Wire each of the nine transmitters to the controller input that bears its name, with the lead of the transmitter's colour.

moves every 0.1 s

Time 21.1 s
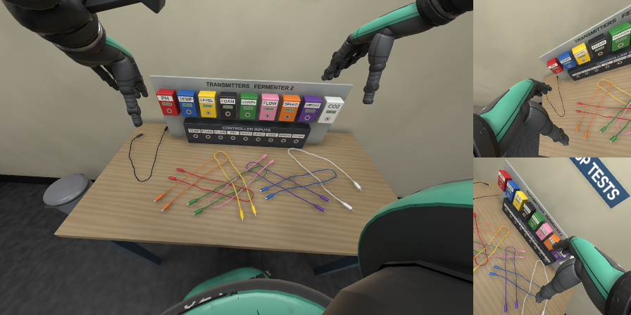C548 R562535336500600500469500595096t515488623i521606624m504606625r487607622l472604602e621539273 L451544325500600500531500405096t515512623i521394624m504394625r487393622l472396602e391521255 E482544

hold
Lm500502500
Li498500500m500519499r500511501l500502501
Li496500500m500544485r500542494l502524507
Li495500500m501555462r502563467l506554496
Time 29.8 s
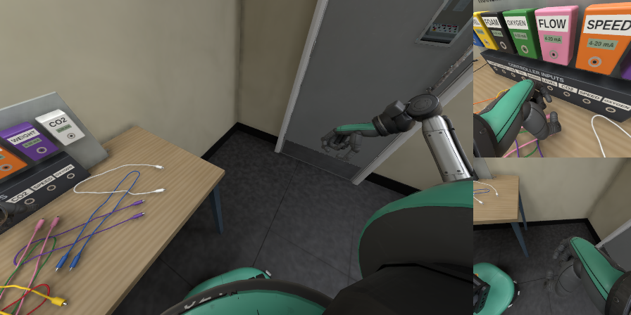C548 R581593336470589466454517587012t517528606i518566608m506543574r490540566l479539560e611577255 L349615297489586550597500522011t517472606i517434608m506457574r490460566l479461560e376540201 E482544

E501500
E513499
E538496
E572493
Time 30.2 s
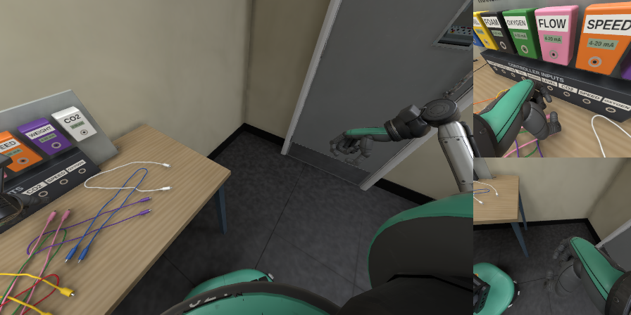C548 R589593330468589469461517590012t517528606i518566608m506543574r490540566l479539560e613577246 L355615309493586551599500515011t517472606i517434608m506457574r490460566l479461560e374540211 E487543

E605490
E631487
E648486
E653485
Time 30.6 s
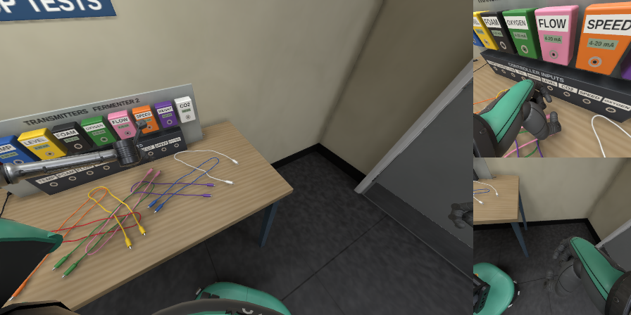C545 R629594269456589490513517598012t517528606i518566608m506543574r490540566l479539560e606579186 L417616372520586547592500462011t517472606i517434608m506457574r490460566l479461560e384541278 E518540

E646486
E627488
E598490
E562494
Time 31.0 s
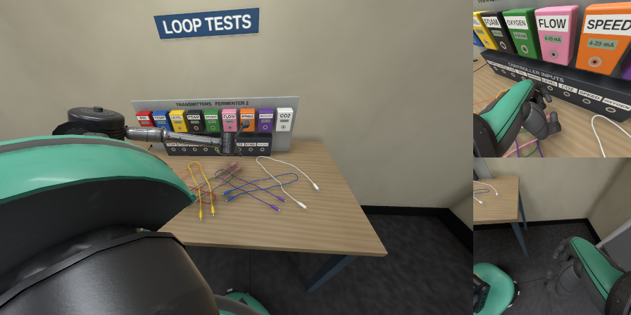C540 R632596200457589513560517578012t517528606i518566608m506543574r490540566l479539560e571580138 L500618394541586531561500421011t517472606i517434608m506457574r490460566l479461560e424543329 E547537

hold
hold
hold
hold
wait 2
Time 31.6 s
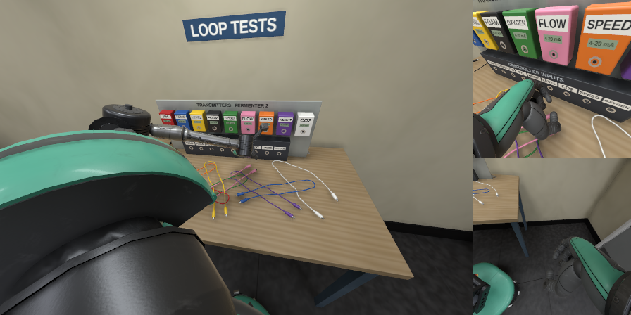C540 R630596190458589516565517574012t517528606i518566608m506543574r490540566l479539560e565580134 L512618394543586528555500417011t517472606i517434608m506457574r490460566l479461560e432543335 E552537

L495508500
L491517501500499500500
L489525502500498500500
L490529502
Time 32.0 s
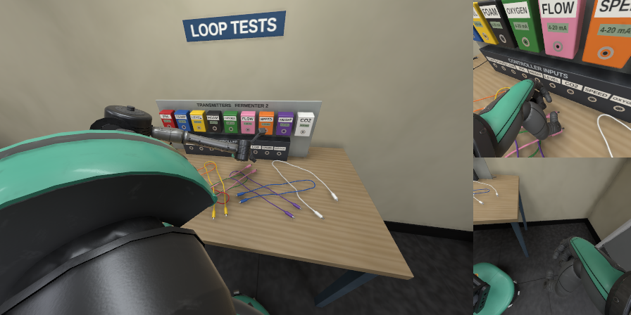C540 R630596190458589516565517574012t517528606i518566608m506543574r490540566l479539560e565580134 L509624395542586529556500417011t517472606i517434608m506457574r490460566l479461560e432544335 E552537

L494527501
L497521500
L498511499
L500503499
